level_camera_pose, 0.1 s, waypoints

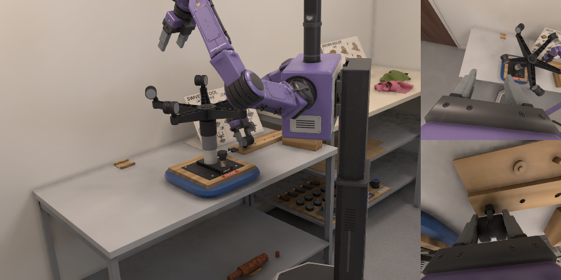R 128 846 2260, 27 91 -31, 75 0 66, 51. L -139 232 1558, -40 79 47, 76 0 65, 62. Base. Camera 1600, -2 34 94, 100 6 0
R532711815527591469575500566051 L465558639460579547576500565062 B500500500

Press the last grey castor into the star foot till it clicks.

R532694813527591469575500566041 L465558640460579547576500565062
